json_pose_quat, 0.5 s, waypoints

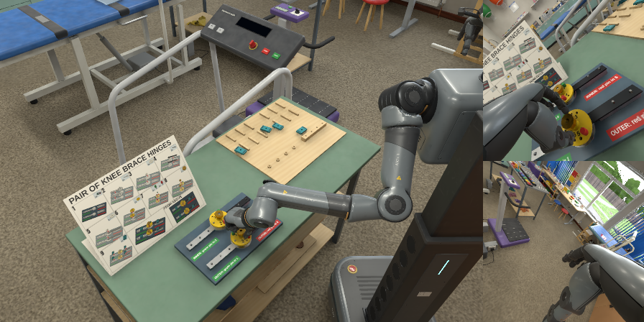R 471 -154 476, 0 -1 -100, 94 -34 0, 96, tips 17 -13 122, 29 106 123, 6 107 125, -18 107 121. L -74 674 90, 0 -1 -100, -67 -75 1, 18, tips 16 -22 123, 26 -70 125, 6 -43 70, -13 -41 62. Base. Camera -823 680 1142, 72 -1 -70, -1 -100 0
{"right": {"position": [0.471, -0.154, 0.476], "rotation": [0.002, 0.820, 0.572, -0.004], "gripper": 0.096, "thumb": [0.017, -0.013, 0.122], "index": [0.029, 0.106, 0.123], "middle": [0.006, 0.107, 0.125], "ring": [-0.018, 0.107, 0.121]}, "left": {"position": [-0.074, 0.674, 0.090], "rotation": [0.004, 0.935, -0.356, -0.001], "gripper": 0.018, "thumb": [0.016, -0.022, 0.123], "index": [0.026, -0.070, 0.125], "middle": [0.006, -0.043, 0.070], "ring": [-0.013, -0.041, 0.062]}, "base": [0.000, 0.000, 0.000]}

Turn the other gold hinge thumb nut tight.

{"right": {"position": [0.472, -0.154, 0.475]}, "left": {"position": [-0.074, 0.672, 0.090], "rotation": [0.001, 0.992, 0.125, 0.002], "gripper": 0.019, "thumb": [0.016, -0.022, 0.124], "index": [0.025, -0.070, 0.125], "middle": [0.006, -0.044, 0.075], "ring": [-0.013, -0.040, 0.066]}}
